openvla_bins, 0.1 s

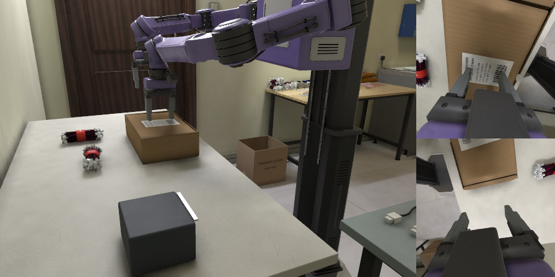R -226 -210 1217, 9 99 11, -93 12 -34, 84. L -158 -75 1045, -3 95 32, 92 -10 38, 64. Base. Camera 379, 0 -94 -33

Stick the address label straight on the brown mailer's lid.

128 128 128 128 128 128 227 128 129 129 128 128 128 174 128 128 128
